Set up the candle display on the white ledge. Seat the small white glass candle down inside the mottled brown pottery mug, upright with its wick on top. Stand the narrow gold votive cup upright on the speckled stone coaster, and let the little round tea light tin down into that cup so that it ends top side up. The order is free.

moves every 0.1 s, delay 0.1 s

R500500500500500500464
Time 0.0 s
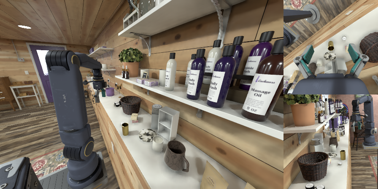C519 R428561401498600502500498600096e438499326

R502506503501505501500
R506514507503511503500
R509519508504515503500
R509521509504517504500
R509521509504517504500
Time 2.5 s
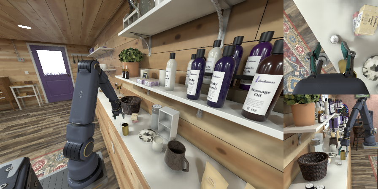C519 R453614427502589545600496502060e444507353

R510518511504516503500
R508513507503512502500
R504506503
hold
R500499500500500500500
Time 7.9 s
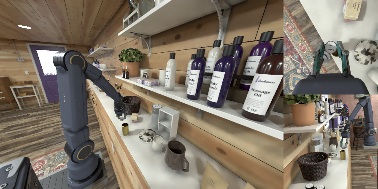C519 R464600401495587549599500510037e442499325

R513512477
hold
hold
R500500500
R500501502
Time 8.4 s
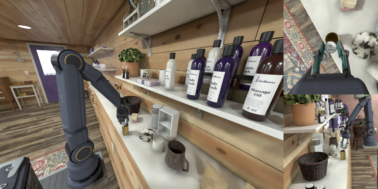C519 R467603395495587548599500511037e442499325

R502505511
R503510519
R502512514
R501511505
R500507501
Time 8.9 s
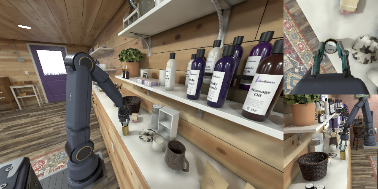C519 R468608401495587548599500511037e448500332

R500502500
hold
hold
R500500500500500500537
hold
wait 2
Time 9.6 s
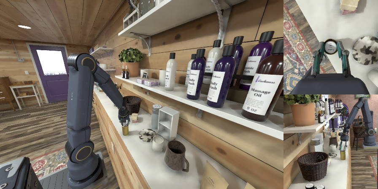C519 R468608401495587548599500511037e449501333

hold
hold
hold
hold
hold
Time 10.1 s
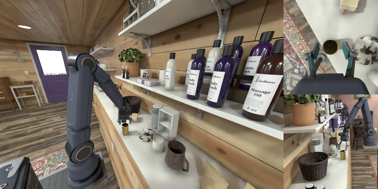C519 R468608401495587548599500511074e449501333

hold
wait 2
R500516499
R500532499e532510518
R500530499e535511515
R500518500e523508509
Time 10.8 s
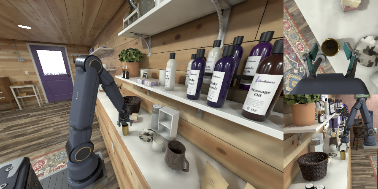C519 R468617401494587548599501510074e459504338

R499509501e511505506
hold
hold
hold
R500500500500500500468
hold
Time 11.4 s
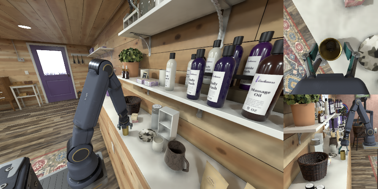C519 R468620401495587548599500511074e462505340

hold
hold
hold
hold
hold
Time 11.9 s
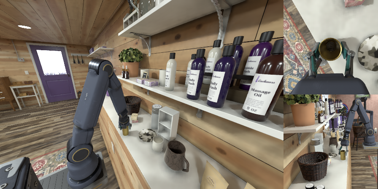C519 R468621401494587548599500511050e462505340

hold
hold
R500500500500500500491
hold
hold
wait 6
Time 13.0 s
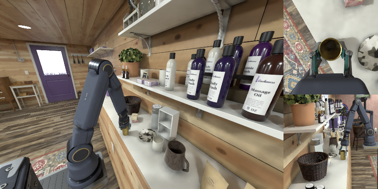C519 R468620401495587548599500511049e462505340

hold
hold
R507488499500504500500e488494492
R514476499500508500500e473489486
R518473498500511500500e470490486
R529478495500513500500
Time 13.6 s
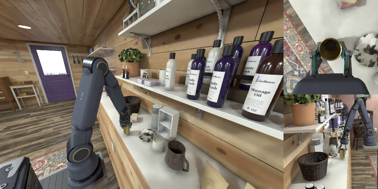C519 R472614401498587549600500503049e453502335

R543486494500515500500
R550497493499516500500
R552505492499516500500
R553509492500516499500
R550509493500515499500
